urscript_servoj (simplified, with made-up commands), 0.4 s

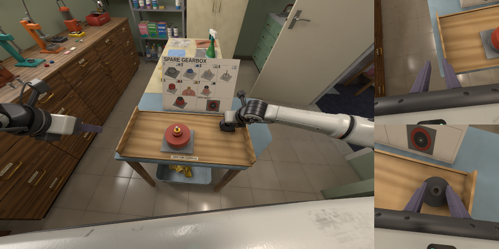R joints 63 55 -86 106 -139 62 67, 544 -267 50, 51 -3 -86, -6 -100 0, 50. L joints 47 82 -49 130 -113 67 37, 451 318 189, 49 -11 -87, -21 -98 0, 30. Torso joints 391. Base. Head -5 52. Camera 145 -7 572, 61 -6 -79, -9 -100 0
right: servoj([1.0991, 0.9525, -1.5055, 1.8524, -2.4245, 1.0848, 1.1735])
right: rq_move(155)
left: servoj([0.8245, 1.4320, -0.8631, 2.2667, -1.9679, 1.1749, 0.6416])
left: rq_move(196)
set_torso([0.391])
set_base([0.000, 0.000, 0.0000])
set_head([-0.0924, 0.9115])

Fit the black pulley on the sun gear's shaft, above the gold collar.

right: servoj([1.0972, 0.9519, -1.5056, 1.8515, -2.4271, 1.0827, 1.1746])
right: rq_move(235)
